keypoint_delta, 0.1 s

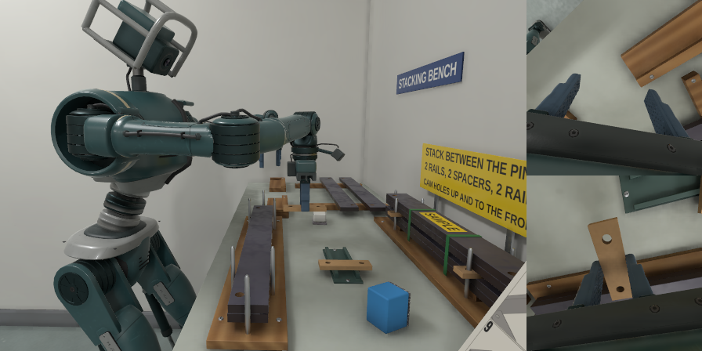R 106 223 871, 1 100 0, -4 0 -100, 31. L 29 203 1530, -1 100 0, 78 1 63, 86. Base. Camera 335, 0 16 99, 100 1 0

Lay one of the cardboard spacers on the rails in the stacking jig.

R465481530498500491499500511 L500500500 B500500500
